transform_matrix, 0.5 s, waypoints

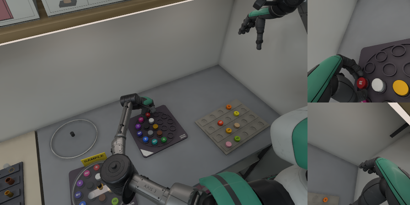R 570 -133 424, 0 0 -100, 100 0 0, 96, tips 15 -12 123, 21 106 124, 4 106 125, -13 107 122, -28 104 102. L 633 274 30, 0 1 -100, -74 67 0, 31, tips 15 -24 124, 24 -69 125, 7 -70 125, -10 -40 64, -22 -40 57. Base. Camera -14 377 821, 66 -14 -73, -24 -97 -3
right matrix: 0.000 1.000 -0.001 0.570 1.000 0.000 0.000 -0.133 0.000 -0.001 -1.000 0.424; gripper: 0.096; thumb: 0.015 -0.012 0.123; index: 0.021 0.106 0.124; middle: 0.004 0.106 0.125; ring: -0.013 0.107 0.122; little: -0.028 0.104 0.102
left matrix: -0.674 -0.739 0.003 0.633 -0.739 0.674 0.006 0.274 -0.006 0.002 -1.000 0.030; gripper: 0.031; thumb: 0.015 -0.024 0.124; index: 0.024 -0.069 0.125; middle: 0.007 -0.070 0.125; ring: -0.010 -0.040 0.064; little: -0.022 -0.040 0.057
base: 0.000 0.000 0.000

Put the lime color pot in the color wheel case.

left matrix: -0.667 -0.745 0.004 0.602 -0.745 0.667 0.007 0.231 -0.008 0.002 -1.000 0.070; gripper: 0.035; thumb: 0.015 -0.022 0.124; index: 0.024 -0.071 0.125; middle: 0.007 -0.072 0.125; ring: -0.010 -0.040 0.065; little: -0.021 -0.040 0.058
